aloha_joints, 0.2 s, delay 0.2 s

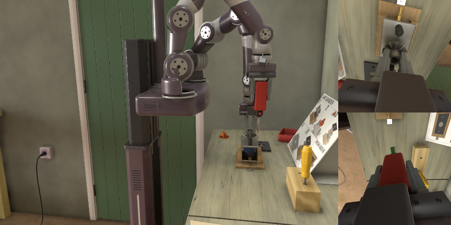R joints -11 4 18 120 1 39 -89, 351 -131 321, -1 1 -100, 99 17 -1, 46. L joints -29 39 14 123 -3 4 -57, 324 44 143, -1 1 -100, -100 -1 0, 22. Torso joints 822. Base. Camera 288 -1278 518, -23 95 -22, 97 23 -3
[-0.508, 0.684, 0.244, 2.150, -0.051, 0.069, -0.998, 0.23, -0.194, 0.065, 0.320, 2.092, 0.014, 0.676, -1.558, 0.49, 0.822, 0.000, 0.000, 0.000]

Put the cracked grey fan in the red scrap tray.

[-0.356, 0.601, 0.197, 2.171, -0.019, 0.179, -1.182, 0.00, -0.195, 0.070, 0.319, 2.086, 0.013, 0.679, -1.557, 0.38, 0.822, 0.000, 0.000, 0.000]
